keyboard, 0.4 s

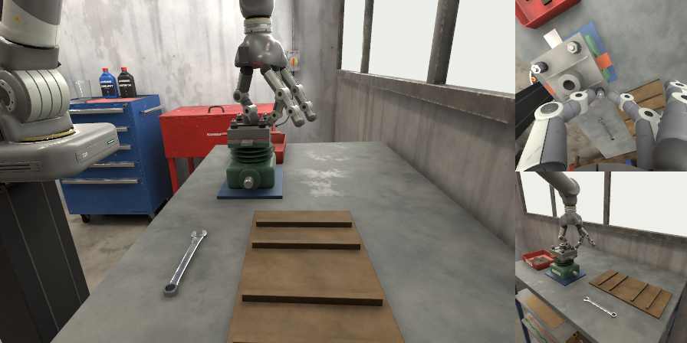R 5 118 694, 0 100 0, 82 0 -57, 20, tips 0 -22 175, 30 111 167, 0 21 178, -30 112 167. Camera 308, -2 35 94, 100 5 0

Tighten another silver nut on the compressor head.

> w1 q37 z5 thumb 0 2 1 index 0 8 -7 ring 0 6 -4
